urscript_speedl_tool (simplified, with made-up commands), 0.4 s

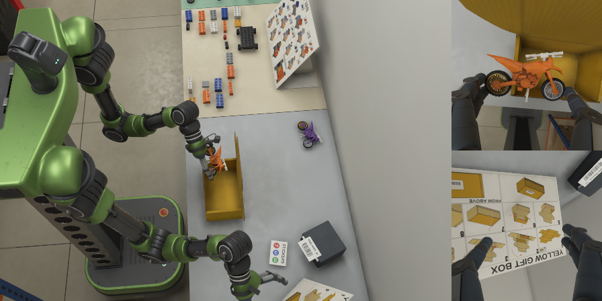R 98 1381 262, 63 75 -21, 51 -20 84, 114, tips 0 -66 146, 12 65 147, -12 65 147. L -99 1480 786, 29 96 -1, 10 -4 -99, 123, tips 0 70 145, 12 -72 146, -12 -69 147. Base. Camera 2419, -2 87 49, 100 3 0

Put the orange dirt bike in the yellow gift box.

right: speedl(in_tool([0.000, -0.001, 0.001, 0.00, 0.00, 0.00]), a=5)
right: rq_move(24)
right: set_thumb([0.000, 0.000, 0.000])
right: set_index([0.000, 0.000, 0.000])
right: set_middle([0.000, 0.000, 0.000])
left: speedl(in_tool([0.015, 0.121, 0.028, 0.07, -0.03, 0.04]), a=5)
left: rq_move(36)
left: set_thumb([0.000, 0.000, 0.000])
left: set_index([0.000, 0.000, 0.000])
left: set_middle([0.000, 0.000, 0.000])
set_base([0.000, 0.000, 0.000])
